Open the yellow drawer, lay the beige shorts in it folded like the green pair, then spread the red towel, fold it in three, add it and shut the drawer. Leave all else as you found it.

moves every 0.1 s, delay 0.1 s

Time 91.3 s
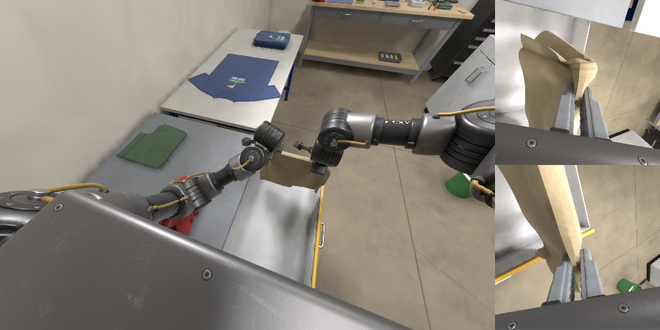C555 R571642353525586544529450581009e603553302 L527642369515586548530450581008e458629310 E520554

hold
hold
hold
hold
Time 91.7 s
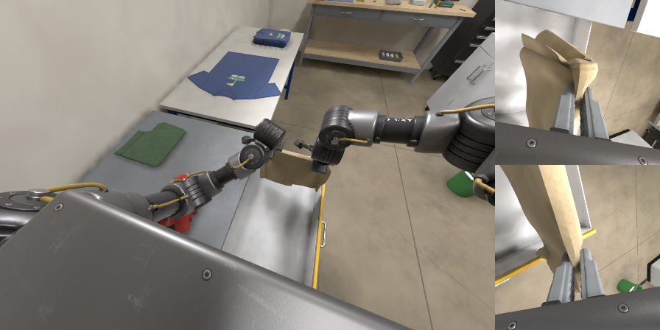C555 R571640353525586544529450581009e603552302 L527640369516586548530450581008e458628311 E520554

hold
hold
hold
hold
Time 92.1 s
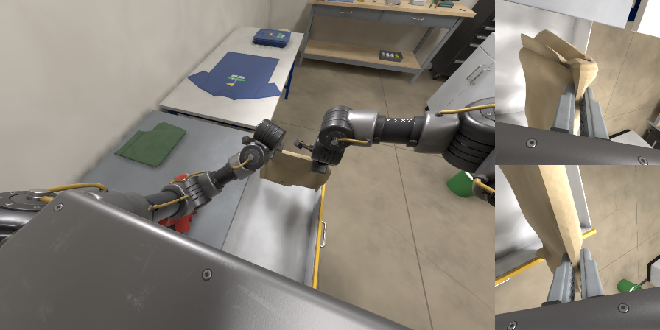C555 R571640353525586544529450581009e603552301 L527640369516586548530450581008e458628311 E520554

hold
L500500500
hold
hold
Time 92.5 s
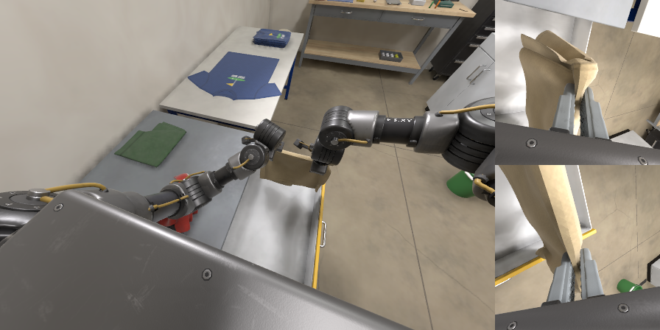C555 R571640353525586544529450581009e603552302 L527640369516586548530450581008e458628311 E520554

hold
hold
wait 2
R501500511 L500500510
R502500523499499500500 L501500521499499500500
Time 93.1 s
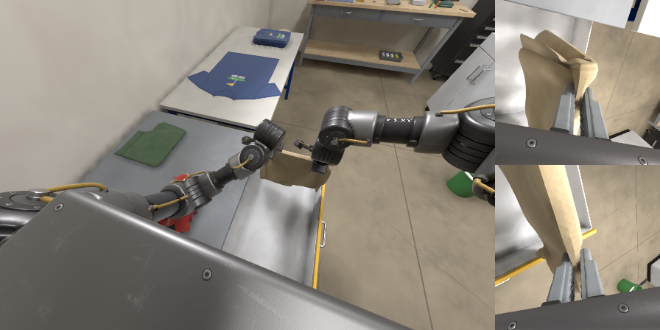C555 R571640353525586544529450581009e603552302 L527640369516586548530450581008e458628311 E520554

R503501528 L502501526498499501500
R503501527499499501500 L503501526499499501500
R503501525 L502501524499499501500
R503501523499500501500 L502501522
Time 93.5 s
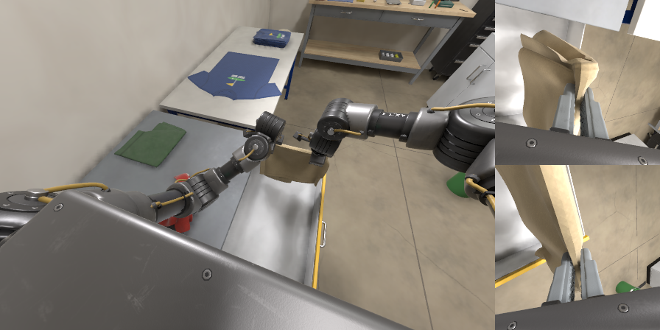C555 R572641363524587543528452583009e600553302 L527641378514588546529452583008e464626312 E520554

R502501522499499500500 L502502520499499500500
R503501520499499500500 L502502519499499500500
R504502519 L503502518499499501500
R505503516499500501500 L504503515499499501500
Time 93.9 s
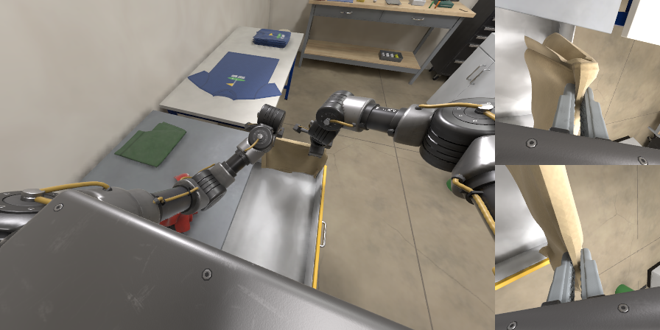C555 R573642373523588541528453584009e595555304 L528642388513589544528454584008e471623314 E520554

R505503515 L504503514
R504504514499500500500 L504504514
R504506513 L504505514499500500500
R504507513499500500500 L504506513
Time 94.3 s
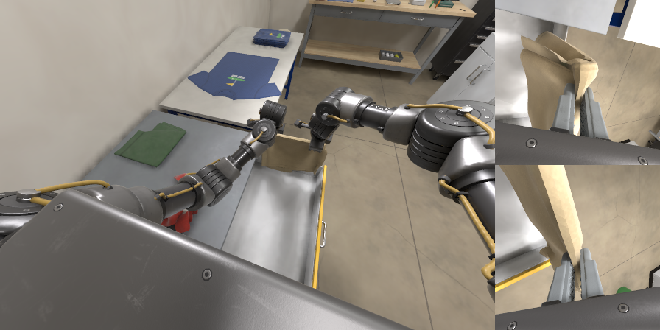C555 R574643380522589540528455585009e590557306 L530644394512589543528455585008e475619316 E520554

R504508512 L504508511499500501500
R503509510 L504509510
R502510507499500500500 L502510507499500500500
R502511504 L501511504
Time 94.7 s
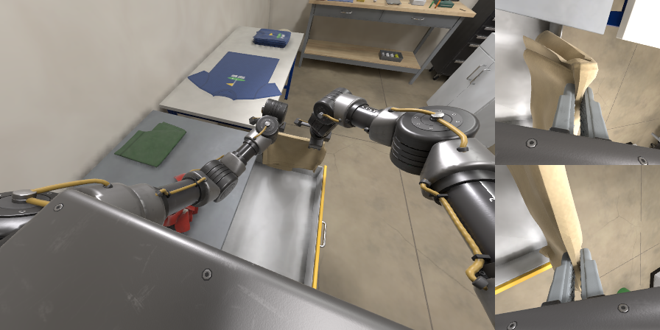C555 R576647385522590539528456585008e585561307 L532647399511590542528457586008e479615317 E520554

R500513500 L500512500
R499515496 L499515497
R498517493 L498517493
R497518491500500501500 L497518491
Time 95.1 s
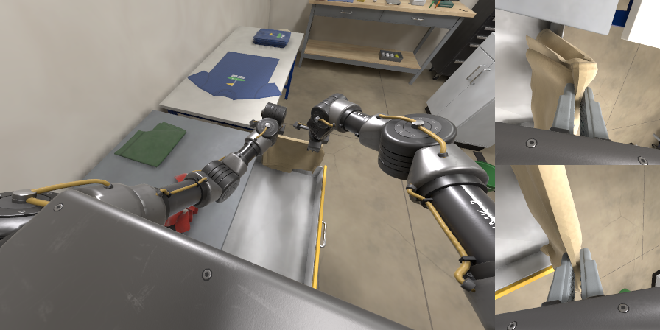C555 R576653385522590538528457586008e582565307 L532653400512591541528458586008e481616316 E520554

R496518489 L496518489
R496517488e506507498 L495518488
R496518486e504506499 L495517486
R495517484e508507497 L495517484
